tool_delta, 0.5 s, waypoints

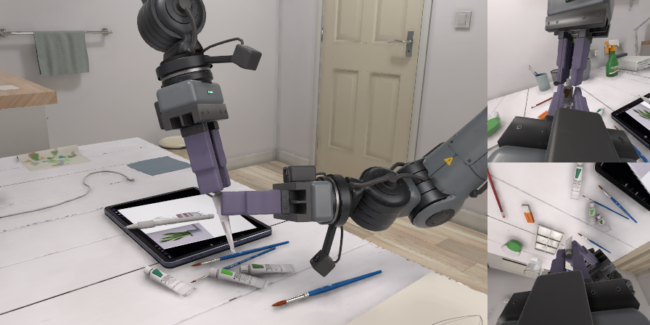R -37 189 545, 25 94 -24, 30 16 94, 18. L -20 217 541, -97 -6 -22, -23 35 91, 20. Base. Camera 363, 0 29 96, 100 0 0

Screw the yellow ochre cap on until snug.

R500500500500500500494 L500501500500499500499 B500500500
